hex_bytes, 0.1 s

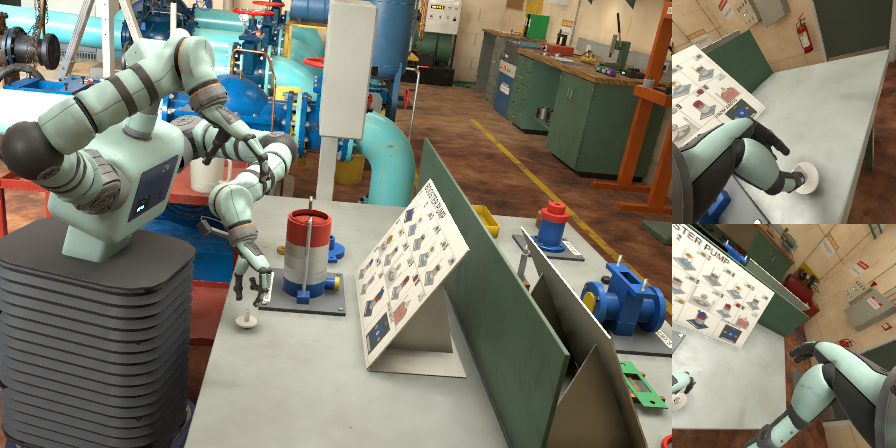R -141 335 1082, -1 100 1, 88 1 -47, 81, tips 13 -23 96, 18 100 97, 3 101 98. L -115 625 1171, -13 96 -25, -88 0 47, 16, tips 13 -19 104, 13 -60 105, 5 -36 62. Base. Camera 690, 4 36 93, 99 -10 0

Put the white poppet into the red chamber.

8008008008008008000008008008008008008008008008007E780285B800800800CBA800800800800800800800800800800800800
